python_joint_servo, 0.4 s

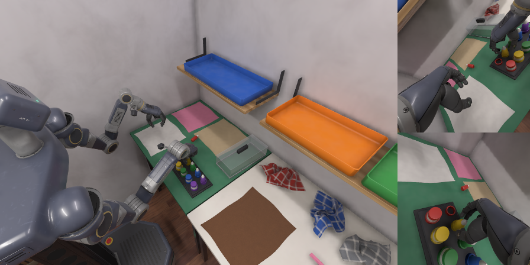R joints -44 35 28 84 -2 -80 -23, 527 45 59, 0 1 -100, 79 62 1, 33, tips 15 23 125, 23 71 125, 6 71 125, -10 40 66, -21 39 59. L joints 45 40 -30 109 40 -105 -11, 480 272 172, -1 0 -100, -94 34 0, 33, tips 15 -22 124, 24 -70 125, 6 -70 125, -10 -40 66, -21 -39 60. Torso joints 521. Base. Camera 233 -584 915, 37 62 -69, 82 -56 -6
right.servo_j([-0.775, 0.606, 0.497, 1.470, -0.029, -1.403, -0.399])
right.gripper.move(0.033)
right.move_thumb(0.015, 0.023, 0.125)
right.move_index(0.023, 0.071, 0.125)
right.move_middle(0.006, 0.071, 0.125)
right.move_ring(-0.010, 0.040, 0.066)
right.move_little(-0.021, 0.039, 0.059)
left.servo_j([0.783, 0.692, -0.521, 1.895, 0.707, -1.824, -0.194])
left.gripper.move(0.033)
left.move_thumb(0.015, -0.022, 0.124)
left.move_index(0.024, -0.070, 0.125)
left.move_middle(0.006, -0.070, 0.125)
left.move_ring(-0.010, -0.040, 0.066)
left.move_little(-0.021, -0.039, 0.060)
torso.move(0.521)
base.move(0.000, 0.000, 0.000)

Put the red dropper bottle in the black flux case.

right.servo_j([-0.764, 0.650, 0.482, 1.497, -0.045, -1.472, -0.393])
right.gripper.move(0.034)
right.move_thumb(0.015, 0.022, 0.125)
right.move_little(-0.021, 0.039, 0.060)
